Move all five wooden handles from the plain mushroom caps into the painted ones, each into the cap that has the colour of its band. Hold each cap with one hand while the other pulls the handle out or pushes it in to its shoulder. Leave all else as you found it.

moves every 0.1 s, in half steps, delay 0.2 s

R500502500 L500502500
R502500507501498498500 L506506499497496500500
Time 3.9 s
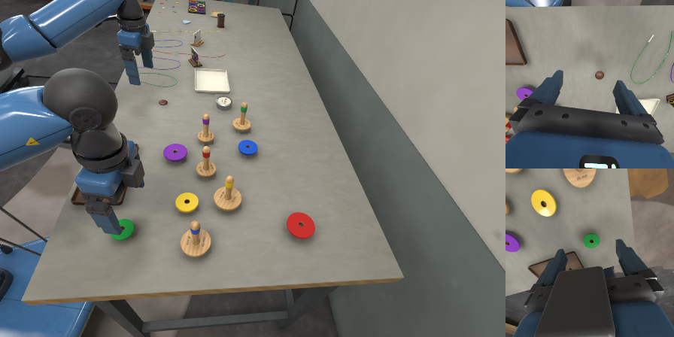C548 R456610316500600500493500400094e387566278 L429609430500600500507500600094e372575379

R506494515502494494500 L516514500494490501500
R508490525504490493500 L528520500490482502500
R510486535505488491500 L537524499486476504500
R512482541506486487500 L543526499483472504500
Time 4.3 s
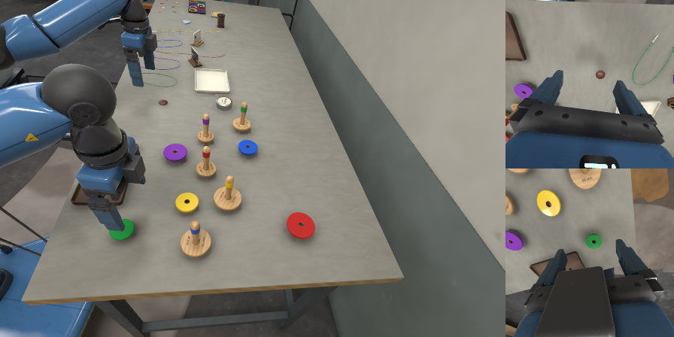C548 R457609319503600502497502400094e387565279 L432612429499600496499504600094e375574381

R515480544507486485500 L544526500483470504500
R515480544507484485500 L545522499482470506500
R514480543507484485500 L544518497482470506500
R513482544507484488500 L542514496482470506500
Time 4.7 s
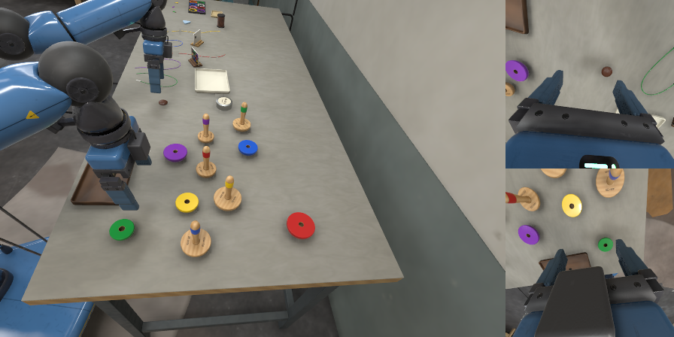C548 R460604329513599507509506401094e387564282 L442617429497598482477517596094e384570388

R514482546507484488500 L539510494481470507500
R515480544507484485500 L538506492481470507500
R514480546507484485460 L536502494481470507479
R513480544507486485460 L532498493480470509500
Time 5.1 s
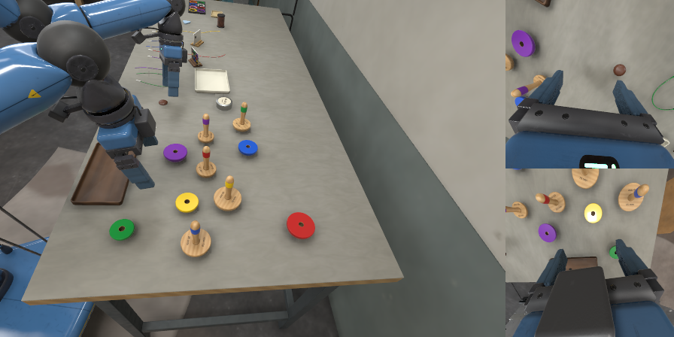C548 R463600339522596515522510403094e387563285 L451619428497594467454528584094e392563395

R511480543507486485460 L529494490480470509500
R513478544507484488460 L527490489481470510500
R514480543507484488469 L526488488481472510500
R514480543507484485500 L526484488480472509500
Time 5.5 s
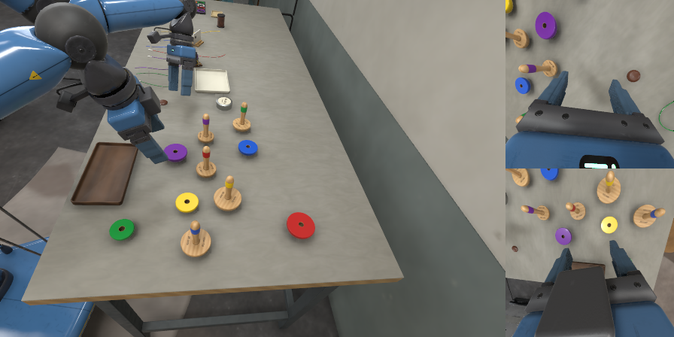C548 R466595349529593523534512407058e388561288 L458618426499588453434535566073e399556401

R513480544507484485500 L523482488478472511500
R513480544506484487500 L520478485480472512500
R513480544507486488500 L520476485480472512500
R511480543509486486500 L520476485480472512500
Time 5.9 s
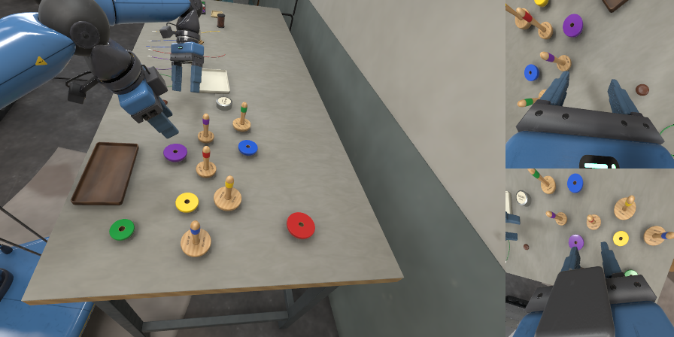C548 R469590358536588531547512412041e389559291 L463613423504580440419538545073e403550406

R511478543507484485500 L520476485480472512500
R511478543507484485500 L520476485478472511500
R511478543506484487500 L519476487477472512500
R511480543507486488500 L517476486479474513500
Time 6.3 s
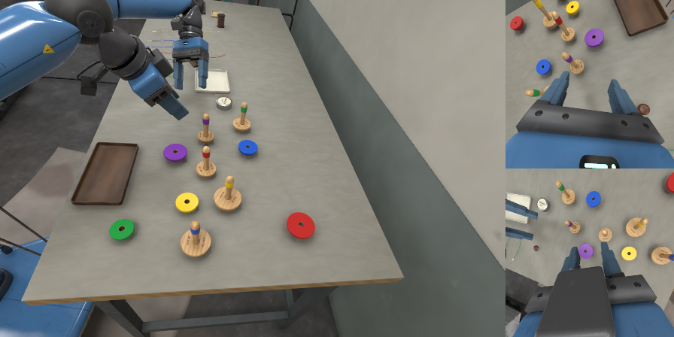C548 R472585368541582540558511419041e390557293 L468607419511570429408535520073e404547409

R513478544509486486500 L519474487480474512500
R511480543507484485500 L519472487477472512500
R511478543506484487500 L517472486477472512500
R510478545506484487500 L514470486479474513500
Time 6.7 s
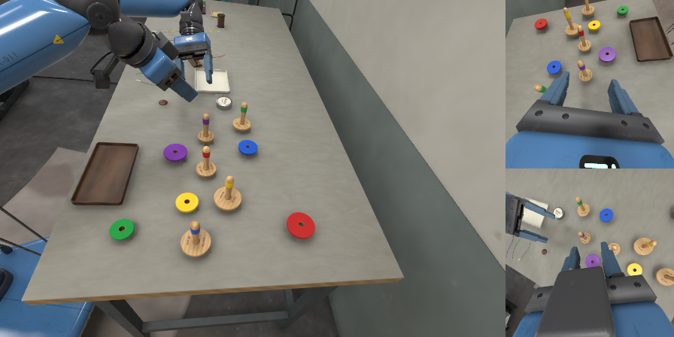C548 R475579379544575550569508428041e392554296 L472600416522557421404525492073e404547409

R510480545507484485500 L512470486479474513500
R510480542509486486500 L510468488478476511500
R509480539507486488500 L507470488478478511500
R509480536506488489500 L506470489481480510500
